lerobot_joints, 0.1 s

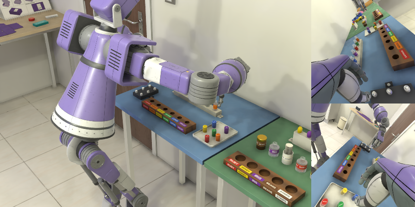R joints 91 86 -81 108 121 -66 -72, 365 -314 995, 0 0 -100, 10 100 0, 28, tips 15 25 124, 24 68 126, 7 68 125, -10 40 66. L joints 82 65 -83 111 92 -44 -33, 418 171 910, 0 0 -100, -33 94 0, 24, tips 15 -27 124, 24 -65 126, 6 -67 125, -10 -40 66. Torso joints 478. Base. Camera -742 -1316 1868, 53 68 -51, 78 -63 -3
{"right_j1.pos": 91.5, "right_j2.pos": 86.1, "right_j3.pos": -81.4, "right_j4.pos": 108.4, "right_j5.pos": 121.3, "right_j6.pos": -66.3, "right_j7.pos": -72.3, "right_grip.pos": 29, "right_thumb_x.pos": 15.2, "right_thumb_y.pos": 24.5, "right_thumb_z.pos": 124.4, "right_index_x.pos": 23.8, "right_index_y.pos": 67.6, "right_index_z.pos": 125.6, "right_middle_x.pos": 6.7, "right_middle_y.pos": 67.8, "right_middle_z.pos": 125.4, "right_ring_x.pos": -10.2, "right_ring_y.pos": 40.0, "right_ring_z.pos": 66.2, "left_j1.pos": 81.9, "left_j2.pos": 65.0, "left_j3.pos": -83.0, "left_j4.pos": 111.3, "left_j5.pos": 92.0, "left_j6.pos": -44.1, "left_j7.pos": -33.2, "left_grip.pos": 25, "left_thumb_x.pos": 15.2, "left_thumb_y.pos": -26.7, "left_thumb_z.pos": 124.5, "left_index_x.pos": 23.8, "left_index_y.pos": -65.5, "left_index_z.pos": 125.7, "left_middle_x.pos": 5.9, "left_middle_y.pos": -66.5, "left_middle_z.pos": 125.4, "left_ring_x.pos": -9.9, "left_ring_y.pos": -40.1, "left_ring_z.pos": 66.5, "t1.pos": 478.4, "forward.pos": 0.0, "left.pos": 0.0, "turn_left.pos": 0.0}

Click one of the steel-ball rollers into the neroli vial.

{"right_j1.pos": 91.5, "right_j2.pos": 86.1, "right_j3.pos": -81.4, "right_j4.pos": 108.4, "right_j5.pos": 121.3, "right_j6.pos": -66.3, "right_j7.pos": -72.3, "right_grip.pos": 13, "right_thumb_x.pos": 15.7, "right_thumb_y.pos": 32.7, "right_thumb_z.pos": 122.4, "right_index_x.pos": 23.3, "right_index_y.pos": 63.0, "right_index_z.pos": 124.1, "right_middle_x.pos": 6.1, "right_middle_y.pos": 64.0, "right_middle_z.pos": 123.9, "right_ring_x.pos": -10.3, "right_ring_y.pos": 40.6, "right_ring_z.pos": 65.8, "left_j1.pos": 80.5, "left_j2.pos": 64.2, "left_j3.pos": -83.4, "left_j4.pos": 110.1, "left_j5.pos": 91.4, "left_j6.pos": -42.7, "left_j7.pos": -34.1, "left_grip.pos": 17, "left_thumb_x.pos": 15.2, "left_thumb_y.pos": -30.5, "left_thumb_z.pos": 124.0, "left_index_x.pos": 23.3, "left_index_y.pos": -63.4, "left_index_z.pos": 125.2, "left_middle_x.pos": 6.0, "left_middle_y.pos": -63.9, "left_middle_z.pos": 124.9, "left_ring_x.pos": -9.9, "left_ring_y.pos": -40.1, "left_ring_z.pos": 65.5, "t1.pos": 478.4, "forward.pos": -0.2, "left.pos": 0.0, "turn_left.pos": 0.0}
